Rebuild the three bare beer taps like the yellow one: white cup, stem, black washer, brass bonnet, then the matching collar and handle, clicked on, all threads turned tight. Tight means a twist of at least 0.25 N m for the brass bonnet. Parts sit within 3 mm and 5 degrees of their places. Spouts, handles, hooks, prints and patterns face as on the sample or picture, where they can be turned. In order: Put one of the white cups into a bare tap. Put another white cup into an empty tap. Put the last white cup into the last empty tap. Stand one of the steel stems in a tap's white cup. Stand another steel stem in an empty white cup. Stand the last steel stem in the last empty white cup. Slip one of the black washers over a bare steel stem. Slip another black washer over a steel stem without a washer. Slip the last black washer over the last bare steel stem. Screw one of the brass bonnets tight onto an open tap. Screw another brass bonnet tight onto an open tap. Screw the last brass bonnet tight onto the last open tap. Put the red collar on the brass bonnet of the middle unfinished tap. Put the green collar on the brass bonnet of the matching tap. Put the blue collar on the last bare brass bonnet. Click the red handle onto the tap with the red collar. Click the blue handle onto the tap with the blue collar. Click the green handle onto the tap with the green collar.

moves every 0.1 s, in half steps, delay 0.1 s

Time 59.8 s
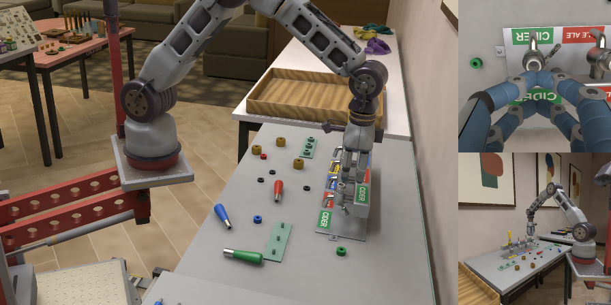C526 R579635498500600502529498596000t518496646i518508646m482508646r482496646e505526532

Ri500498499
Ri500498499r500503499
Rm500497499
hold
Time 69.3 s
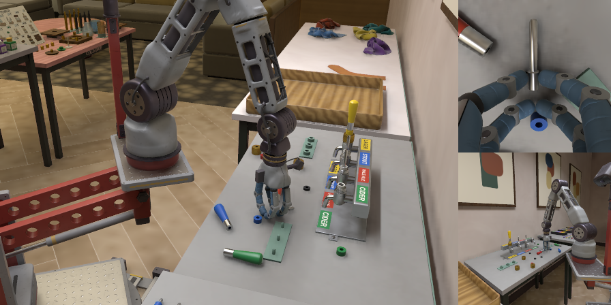C526 R531668506500600500549500413011t518485647i518512646m482509645r482492646e495520529

Rt500491500i500510500m500512501r500487501
Rt500494500i500508500
Rt500498500m500507500r500493500
Rm500503500r500496500
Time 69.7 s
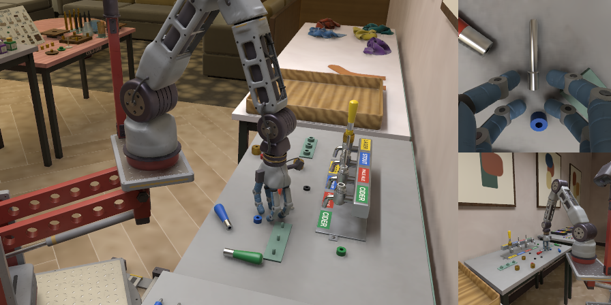C526 R531668506500600500549500413028t518477647i518521646m482519646r482481646e495520529

R502498501t500501500
R510488506
R520476511
R534472520
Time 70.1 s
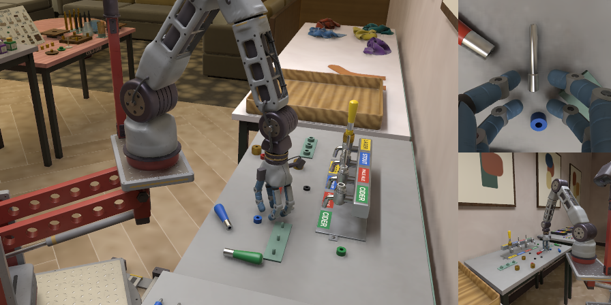C526 R533666507500600500549500413028t518478647i518522646m482521646r482478646e495520530

R549476526
R546486525
R534494518
R517498510
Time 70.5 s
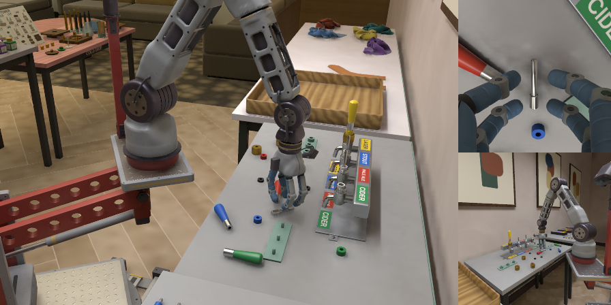C526 R542662512500600500549500413028t518478647i518522646m482521646r482478646e497519536

hold
hold
hold
hold
R498516499t500502500i500499500m500499500r500501500
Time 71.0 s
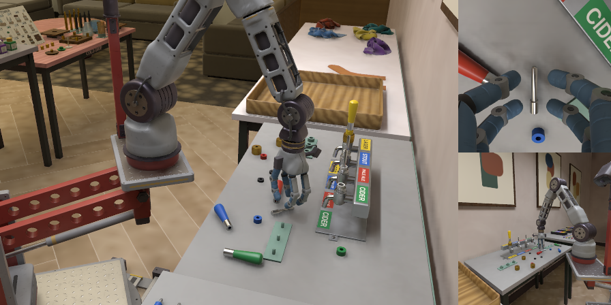C526 R543661513500600500549500413028t518478647i518522646m482521646r482478646e497519536

R498528499t500504500i500496500m500496500r500504500
R499530498t500504499i500495499m500496499r500505499
R500526500t500501500i500499500m500500501r500501500
R500516500t500501500i500498500m500499500r500502500
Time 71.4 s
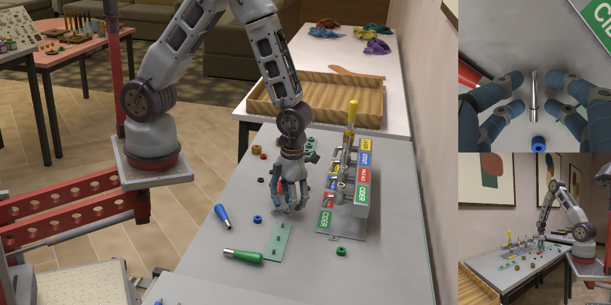C526 R543668513500600500549500413021t518482646i518519646m482518646r482482646e501522533

R500504500t500503499i500496499m500497499r500504499
Rt500501500i500500501m500499500r500500501
Rt500501500i500498500m500498500r500502500
Ri500500501m500501501r500500501
Rt500504500i500496500m500497500r500504500
Ri500495500m500496500r500505500
Rt500504500i500495500m500496500r500505500
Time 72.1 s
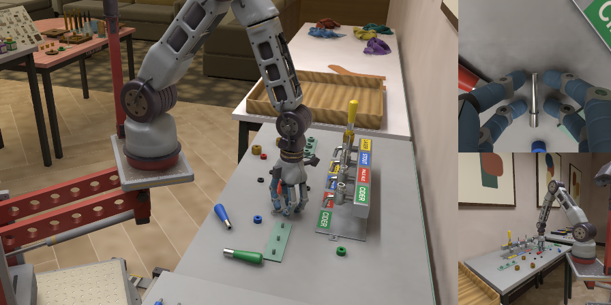C526 R543668513500600500549500413015t518485646i518516647m482516646r482485647e501523533

Rt500504500i500495500m500496500r500505500
Rt500504500i500495500m500496500r500505500
Rt500504500i500495500m500496500r500505500
Rt500504501i500495500m500496501r500505500
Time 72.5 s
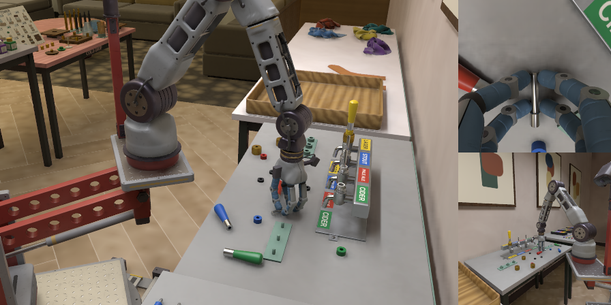C526 R543668513500600500549500413004t518490646i518510647m482512646r482490647e501523533

Rt500501500i500498499m500499500r500502499
Rt500504498i500492496m500493497r500508496
R500498500t500505497i500491496m500492496r500509496
R504476499498502494500
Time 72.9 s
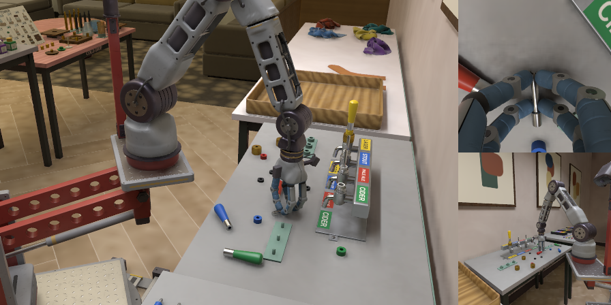C526 R543668513500600500549500413000t518492646i518506645m482510646r482493646e501522533

R511448495499502488500t500503498i500496498r500507497
R522424488509508479500t500504499i500494498m500494498r500506498
R532414481523514469500t500498501i500502501m500502501r500498501
R532426479532516464500t500502501i500499501m500499501r500501501
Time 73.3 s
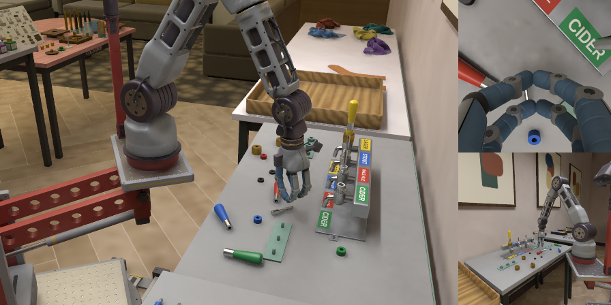C526 R548653511515599507544499410000t518492646i518505646m482508645r482495646e489515535

R526448481538516465500t500504501m500497501
R524458483539516462500t500504500
R525460485542516455500t500502499m500498499
R525462485544516447500t500505497i500492497m500494497r500507497
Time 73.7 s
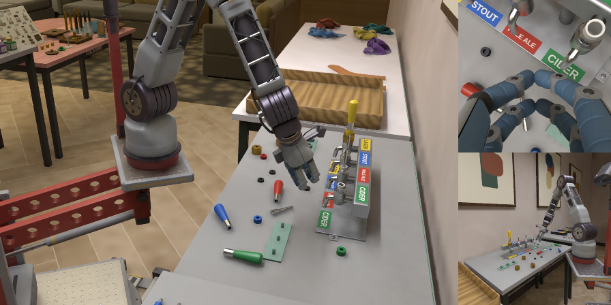C526 R554642508545584530534515407000t518494647i518507647m482507647r482494647e482515528

R517472487532514456500t500505498
R509488494m500494498r500507497
hold
hold
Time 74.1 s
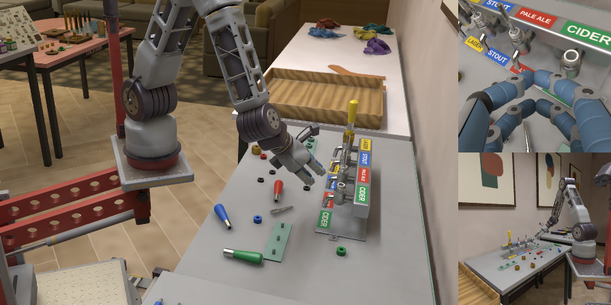C526 R557638506562569538532522408000t518494647i518506647m482507647r482495647e482517522

Rt500504498
R494506502502500501500t500503498i500495498m500496498r500505498
R483522505505502505500t500495499i500503499m500503499r500496499
R472534510500500516500t500487500i500513500m500512500r500487500
R466540513487492535500t500484500i500517500m500515500r500483500
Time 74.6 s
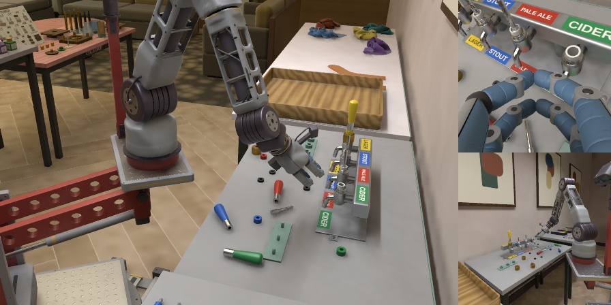C526 R555641507560570539531525408000t518492646i518507646m482508646r482493646e482517521

R469540515471484547500t500488500
R471540514462480550500i500508500
R473538514459480546500t500499500i500502500m500502500r500497500
R474540511459480538500
